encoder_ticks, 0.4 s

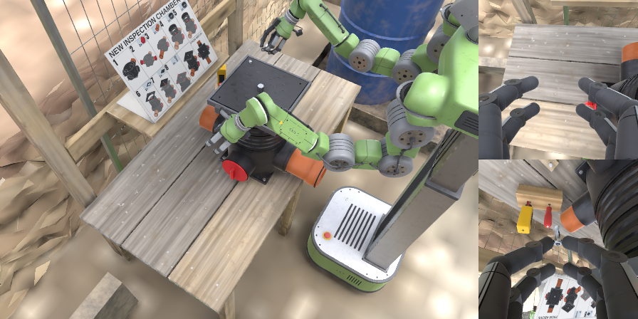R joints 2 27 42 55 65 -119 -88, 706 -117 410, 41 40 -82, -70 71 -1, 9, tips 18 -12 147, 18 12 147, -18 13 146, -18 -12 146. L joints 26 -5 81 56 48 -120 112, 589 414 455, 55 14 -82, 10 -99 -10, 45, tips 19 30 147, 18 -31 146, -18 -31 147, -18 31 147. Torso joints 705. Base. Camera 121 1011 1474, 30 -47 -83, -84 -54 0
2073,2350,2524,2669,2787,693,1048,9,18,-12,147,18,12,147,-18,13,146,-18,-12,146,2347,1989,2969,2683,2593,683,3317,45,19,30,147,18,-31,146,-18,-31,147,-18,31,147,705,0,0,2048

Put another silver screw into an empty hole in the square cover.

2060,2248,2713,2733,2968,445,1279,6,18,-11,147,18,10,147,-18,13,146,-18,-12,146,2347,1985,2965,2688,2589,690,3313,46,19,30,147,18,-31,147,-18,-31,146,-18,31,147,708,0,0,2048
